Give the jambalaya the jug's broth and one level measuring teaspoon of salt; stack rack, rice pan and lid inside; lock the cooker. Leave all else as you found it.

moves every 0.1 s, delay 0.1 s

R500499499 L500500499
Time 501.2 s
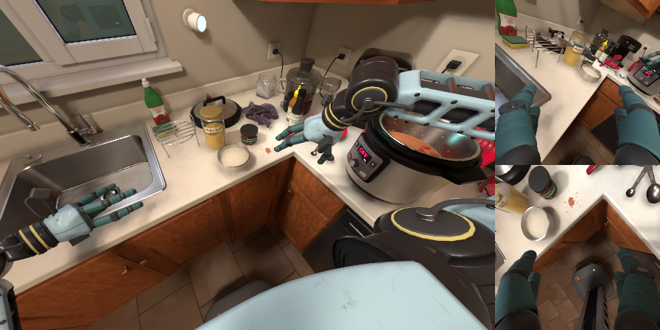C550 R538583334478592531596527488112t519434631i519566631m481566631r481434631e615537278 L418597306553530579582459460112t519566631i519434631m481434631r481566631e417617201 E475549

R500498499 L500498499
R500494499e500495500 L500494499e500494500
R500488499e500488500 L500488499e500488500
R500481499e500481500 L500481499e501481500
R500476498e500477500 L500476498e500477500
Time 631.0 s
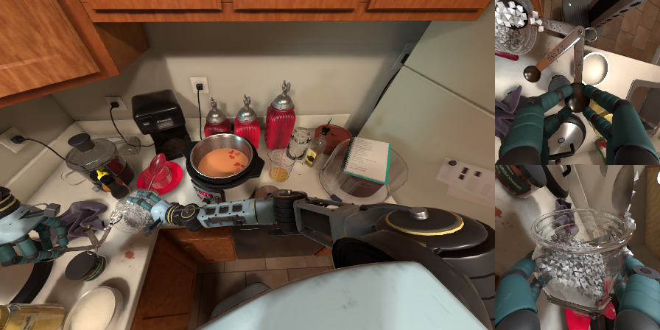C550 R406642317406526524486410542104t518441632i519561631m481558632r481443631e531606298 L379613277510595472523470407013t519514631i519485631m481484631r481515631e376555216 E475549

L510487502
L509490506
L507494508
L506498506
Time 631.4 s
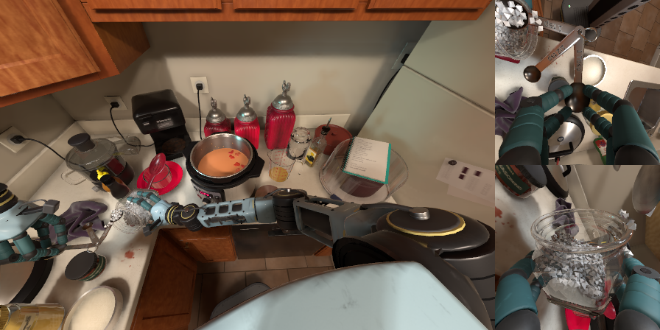C550 R406642317406526524487410542104t518441632i519561631m481558632r481443631e531605299 L381609279510595472523470407013t519514631i519485631m481484631r481515631e377553217 E475549

L504500504
L503500501501500500500
hold
hold
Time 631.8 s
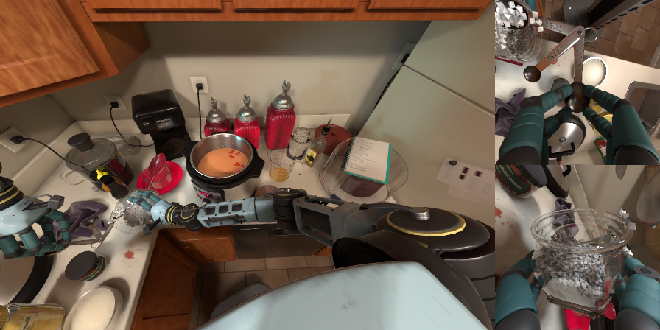C550 R406642317406526524486410542104t518441632i519561631m481558632r481443631e531605299 L382609280510595472523470407013t519514631i519485631m481484631r481515631e377553218 E475549

hold
hold
hold
hold
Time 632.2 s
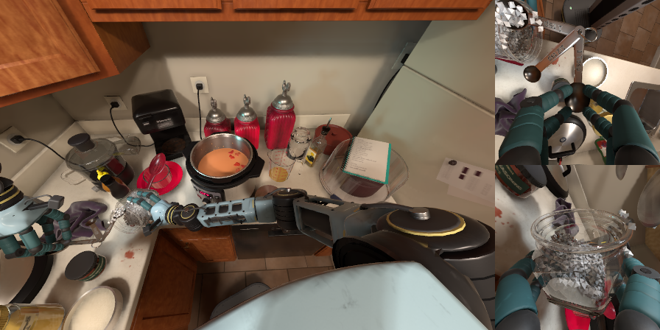C550 R406642317406526524486410542104t518441632i519561631m481558632r481443631e531605299 L382609280510596472523471407013t519514631i519485631m481484631r481515631e377553218 E475549

hold
hold
hold
hold
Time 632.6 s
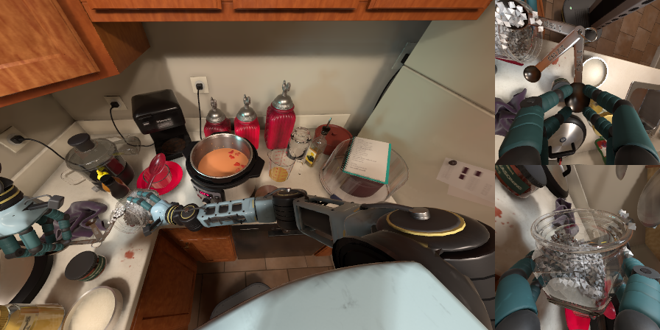C550 R406642317406526524486410542104t518441632i519561631m481558632r481443631e531605299 L382609280510596472523471407013t519514631i519485631m481484631r481515631e377553218 E475549

hold
hold
hold
hold
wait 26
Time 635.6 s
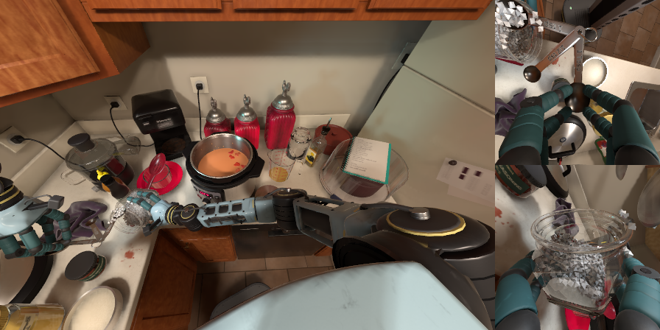C550 R406642317406526524486410542104t518441632i519561631m481558632r481443631e531605299 L382609280510596472523471407013t519514631i519485631m481484631r481515631e377553218 E475549

hold
hold
L502497497500500501500
L502495495
